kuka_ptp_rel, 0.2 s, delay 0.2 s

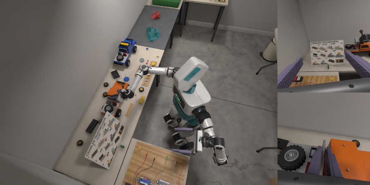R joints 91 34 -93 83 -144 86 90, 696 -313 996, 64 -50 -58, -61 -79 0, 15. L joints 14 76 59 117 -68 87 6, 364 366 1307, 82 -48 -30, -50 -86 1, 128. Torso joints 330. Base. Camera 634 659 2441, -12 -54 -84, -95 32 -7

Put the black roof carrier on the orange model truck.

R: PTP_REL {A1 1.21, A2 1.43, A3 0.89, A4 -0.40, A5 1.19, A6 1.00, A7 -1.49}
L: PTP_REL {A1 -0.02, A2 0.04, A3 -0.05, A4 0.01, A5 -0.01, A6 -0.06, A7 0.01}
